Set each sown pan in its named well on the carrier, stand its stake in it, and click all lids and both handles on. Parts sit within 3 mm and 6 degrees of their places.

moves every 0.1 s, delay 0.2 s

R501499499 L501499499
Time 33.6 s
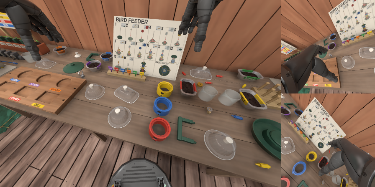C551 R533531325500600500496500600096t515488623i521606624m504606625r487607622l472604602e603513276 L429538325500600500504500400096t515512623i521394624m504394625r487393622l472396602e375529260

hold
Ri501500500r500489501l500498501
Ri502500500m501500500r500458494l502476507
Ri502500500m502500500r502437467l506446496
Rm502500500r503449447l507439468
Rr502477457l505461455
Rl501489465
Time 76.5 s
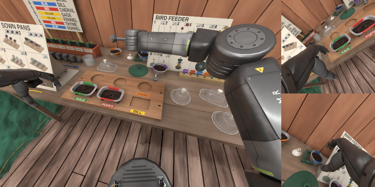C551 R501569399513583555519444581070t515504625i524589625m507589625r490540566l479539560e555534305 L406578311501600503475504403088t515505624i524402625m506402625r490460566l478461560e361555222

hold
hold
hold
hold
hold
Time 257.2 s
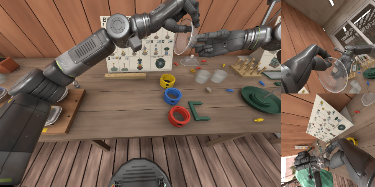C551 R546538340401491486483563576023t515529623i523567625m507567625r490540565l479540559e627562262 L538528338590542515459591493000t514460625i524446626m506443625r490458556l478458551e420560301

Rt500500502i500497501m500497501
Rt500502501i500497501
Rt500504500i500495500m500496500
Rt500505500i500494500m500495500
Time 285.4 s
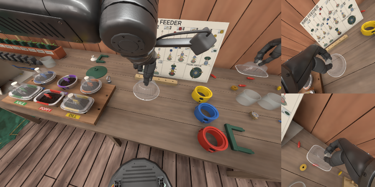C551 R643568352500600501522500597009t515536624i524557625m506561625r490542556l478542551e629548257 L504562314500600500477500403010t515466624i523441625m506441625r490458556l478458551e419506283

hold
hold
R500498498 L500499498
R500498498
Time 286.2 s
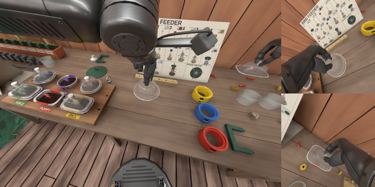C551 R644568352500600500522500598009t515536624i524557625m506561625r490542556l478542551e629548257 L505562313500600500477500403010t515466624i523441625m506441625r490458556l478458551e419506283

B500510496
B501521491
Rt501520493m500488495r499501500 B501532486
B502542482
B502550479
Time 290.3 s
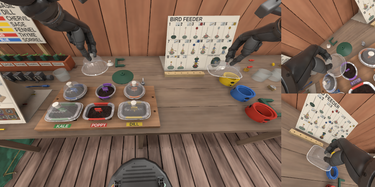C551 R588556336500600500515500599009t515535624i523557625m506561625r489543556l478542551e629545258 L449550335501600500496500400010t515466624i524441625m506441625r490458556l478458551e384519266

R439499482e481484528 L468496511500497501500
R439499482500497500500e477482530 L482497506500498500500
R439499482500497500500
R439499481500497500500
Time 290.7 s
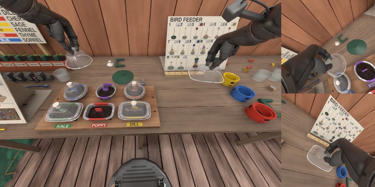C551 R564557329500600500512500599009t515535624i523557625m506561624r489543556l478542551e623540267 L432548342500600500502500400010t515466624i524441625m506441625r490458556l478458551e380523263

R439499481
R438499481500497501500
R439499482e456475528
R440499482500497500500e454468521
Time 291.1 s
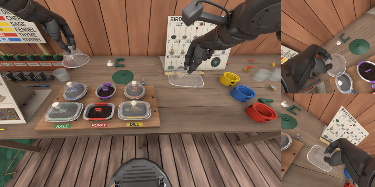C551 R540556322500600500509500600009t515535624i523557625m506561624r489543556l478542551e611532280 L430548342500600500503500400010t515466624i524441625m506441625r490458556l478458551e379523262

R440499481500497500500e450468518
R440499481e446475518
R439499481499498501500e442480517
R439499482500498501500
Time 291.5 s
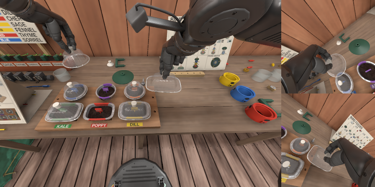C551 R514557315500600500504500600009t515535624i523557625m506561624r489543556l478542551e588519291 L430548343500600501503501400010t515466624i524441625m506441625r490458556l478458551e379523262

R440499482500497501500
R441499481500497500500e442479499
R440499481500497500500e440478493 Lt502480493i498512495m500508497r500499500
R441500481t500519492i499493497m500487493e441484492
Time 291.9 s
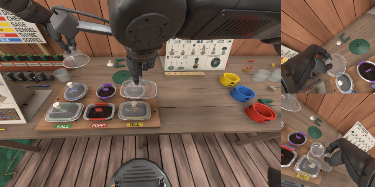C551 R490557308500600500501500600009t515535624i523557625m506561624r489543556l478542551e565512295 L430548343500600500503500400010t515466624i524441625m506441625r490458556l478458551e380523262

R441504481500498501500e442488489
R447514483500497501500e448491487
R456525487e455500491
R474530491e470508499
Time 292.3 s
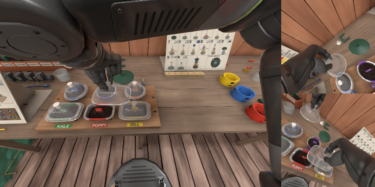C551 R469558302501600500499500600009t515535624i523557625m506561624r489543556l478542551e547507292 L431548343500600501503501400010t515466624i524442625m507441625r490457556l478458551e380523262

R490529496
R500518499
R502507499
hold
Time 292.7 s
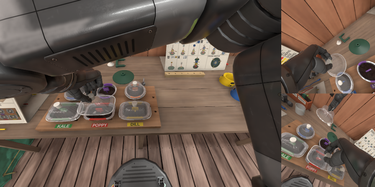C551 R457568299500600500497500600009t515535624i524557624m506561624r489543556l478542551e535509290 L431548343500600501503501400010t515466624i524442625m507441625r490457556l478458551e380523263

hold
hold
hold
hold
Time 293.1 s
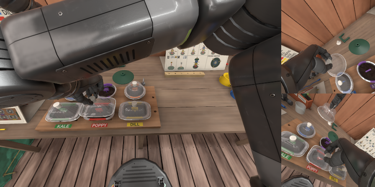C551 R457570299500600500497500600009t515535624i524557624m506561624r489543556l478542551e534510291 L431548343500600501503500400010t515466624i524442625m507441625r490457556l478458551e380523262

hold
hold
R502499500 L503498499
hold
R502500500
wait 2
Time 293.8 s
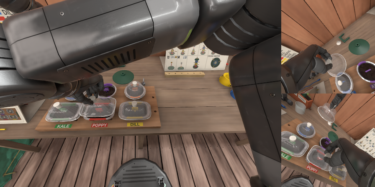C551 R457570299500600500497500600009t515535624i524557624m506561624r489543556l478542551e535510291 L431548343500600501503500400010t515466624i524442625m507441625r490457556l478458551e380523263

L501499499
R501503498500499501500
R501511497499498503500
R501518497499497504500
R502518498
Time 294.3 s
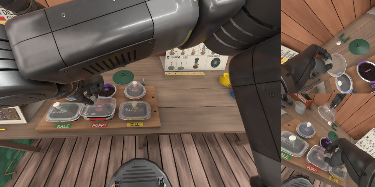C551 R457571299500600500497500600009t515535624i524557624m506561624r489543556l478542551e535510291 L431548343500600501503501400010t515466624i524442625m507441625r490457556l478458551e380523263

R501515498
R501512499 L501498499t503479492
R501512498e497513507
R501511499e498516509
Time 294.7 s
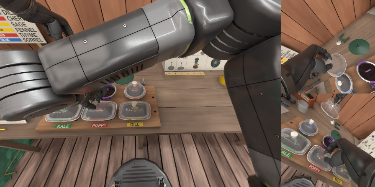C551 R457578298496600499494501600009t515535624i524557624m506561624r489543556l478542551e536513294 L431548343500600500503500400010t515466624i524442625m507441625r490457556l478458551e380523263

R501514499e496516508
Rt502521492i498491497m499490497
hold
hold
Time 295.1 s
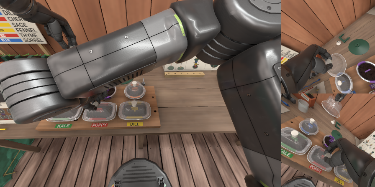C551 R456580299495600499494501600009t515535624i524557624m506561624r489543556l478542551e535518297 L431548343500600501503501400010t515466624i524441625m507441625r490457556l478458551e380523264

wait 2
R502507498
R502501498
R502496498
R502492498500500500500
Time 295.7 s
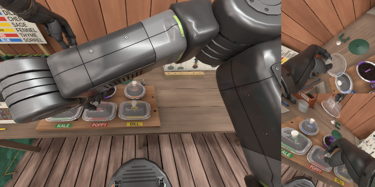C551 R457579299495600499494501600009t515535624i523557625m506561624r489543556l478542551e535517297 L431548343500600501503500400010t515466624i524441625m507441625r490457556l478458551e380523263

R502491498
hold
hold
hold
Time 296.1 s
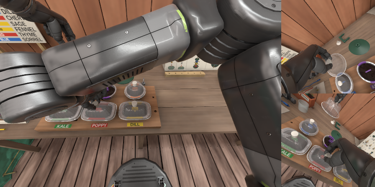C551 R457577298496600499494501600009t515536624i523557625m506561625r489543556l478542551e536516296 L431548343500600500503500400010t515466624i524441625m507441625r490457556l478458551e380523262

hold
hold
hold
hold
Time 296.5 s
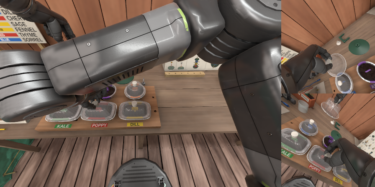C551 R457577298496600499494501600009t515536624i523557625m506561625r489543556l478542551e536516296 L431548343500600501503501400010t515466624i524441625m507441625r490457556l478458551e380523263

hold
hold
R501502500501500499500
R500505501502500498500 Lt504480493m499509496
R500505500
R501502500501500499500
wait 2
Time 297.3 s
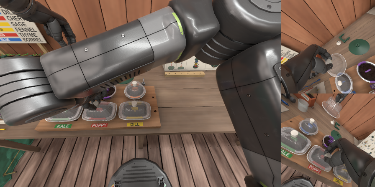C551 R457579299498600500494500600009t516536624i523557625m506561625r489543556l478542551e535517295 L431548343500600501503501400010t516466624i524441625m506442625r490457556l478458551e380523263

Rt500520493
hold
hold
Rt500510497i499495499m500494498
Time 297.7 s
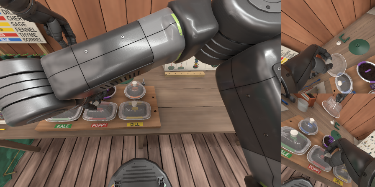C551 R457579299498600501494499600009t516536624i523557625m506561625r489543556l478542551e535517295 L431548343500600501503501400009t516466624i524441625m506442625r490457556l478458551e380523263

R501499499t500500499i500499500m500499500
Rt500499500i500501500m500501500
Rt500499500i500502500m500502500 Lt502480492
Rt500499500i500503500m500503500
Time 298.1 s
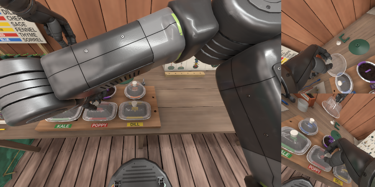C551 R457579299498600501494499600011t515534624i524557625m506562625r489543556l478542551e535517295 L431548343500600501503501400009t516466624i524441625m506442625r490457556l478458551e380523263

Rt500498500
Rm500502500
Rt500498500
Rt500493500i500506500m500505500r500499502l500499501
R501498499t500490500i500508500m500506500l501498503
R501497499t500490500r500498506l501497504
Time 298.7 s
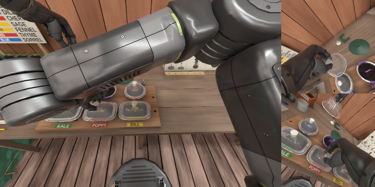C551 R457579299498600501494499600018t515531624i524562625m506566625r489543557l478542552e535517295 L431548343500600501503500400009t516466624i524441625m506442625r490457556l478458551e380523263

R501496499t500496500i500504500r500500504l501499505
R501496499t500500501m501500500r500500503
Rt500502500m501499500r500500502l500500503 Lt501480493
Rr500500502
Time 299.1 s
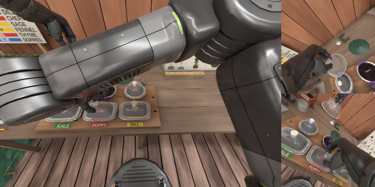C551 R457578299498600501494499600032t515522624i524569625m506571625r490541562l479539556e535516295 L431548343500600500503500400009t516466624i524441625m506442625r490457556l478458551e380523263

Rt500501500m500499500r500500502l500500502
Rr500500502
R501497499 L502500498
R502485499r500499501 L509505494
R506473500t500501500r500499501 L517511489
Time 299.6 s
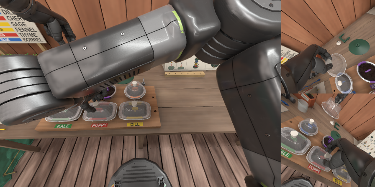C551 R457578299498600501494499600030t515524624i524569625m506570625r490541564l478539559e535516295 L431548343500600501503500400010t515466624i524442625m506442625r490457556l478458551e380523263

R524471502i500499500m500499500 L526517483
R544477503e543489501 L532522480
R558488505e555494503 L536526477
R562496506e560500503 L537527477
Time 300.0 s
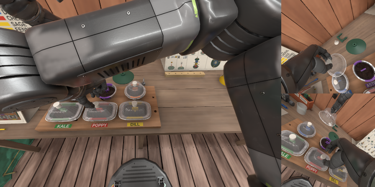C551 R460570299498600501494499600029t515525624i524569625m506569625r490540566l478539559e539513295 L437552339500600501503501400010t515466624i524442625m506442625r490457556l478458551e380523263

R563502506499501499500e561505501 L535526477
R562503506e562509498 L531525479
R562503506e563511493 L524522484
R562502506e565514488 L517517489
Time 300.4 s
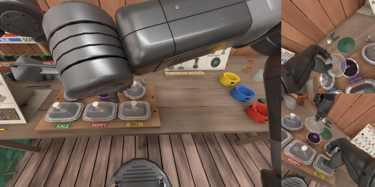C551 R482568301498600501494499600028t515525624i524568625m506569625r490540566l478539559e562512295 L450562331500600501503501400010t515466624i524442625m506442625r490457556l478458551e382523266

R563503506e566517482 L509509493
R562503506500501499500e565521478 L504503497
R562503506e564523471
R562502506e562525464
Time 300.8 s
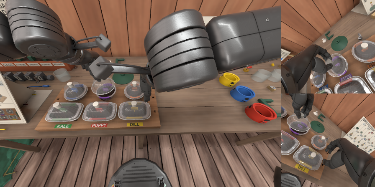C551 R506569304498600500495500600028t515525624i524568625m506569625r490540566l478539559e587518291 L457570326500600501503501400010t515466624i524442625m506442625r490457556l478458551e384523269

R562503506
R563503506
R562503505500501499500
R562503506
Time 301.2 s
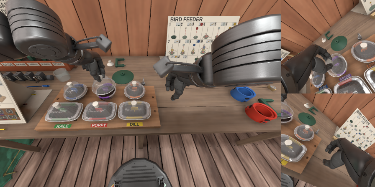C551 R530571307499600500496500600028t515525624i524568625m506569625r490540566l478539559e611528277 L457570326500600501503501400010t515466624i524442625m506442625r490457556l478458551e384523269

R561502506
R562503506500501500500
R562502506
R562503506
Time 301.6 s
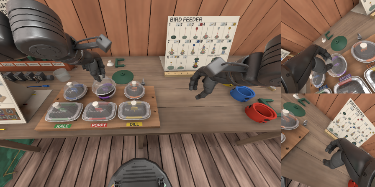C551 R557572309499600500496500600028t515525624i524568625m506569625r490540566l478539559e631545252 L457570326500600501503501400010t515466624i524442625m506442625r490457556l478458551e384523269

R560503506 L499499499
R561503506500501499500
R561502506
R561502505
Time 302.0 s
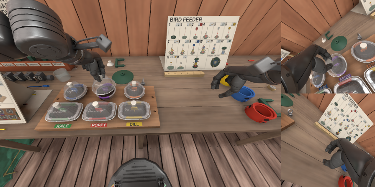C551 R578574312498600500497500600028t515525624i524568625m506569625r490540566l478539559e635553238 L456570326500600501503501400010t515466624i524442625m506442625r490457556l478458551e384523269

R560502505e501513478
R560502506501501499500e500512484 Le500498499
R561503506
R561502506
